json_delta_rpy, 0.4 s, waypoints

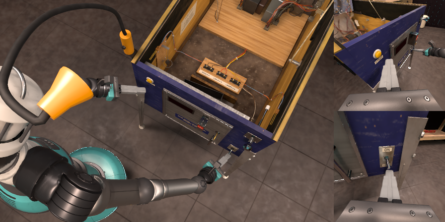R 432 -510 501, 84 -28 -47, -31 -95 0, 0. L 418 -86 769, 57 -68 -45, -77 -64 0, 0. Camera 116 -370 1695, 29 16 -94, 51 -86 1

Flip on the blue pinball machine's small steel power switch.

{"right": {"position": {"x": 4.7, "y": -0.1, "z": 22.4}, "rotation": {"roll": 0.0, "pitch": 0.1, "yaw": 0.0}}, "left": {"position": {"x": 0.0, "y": 0.0, "z": 0.2}}}
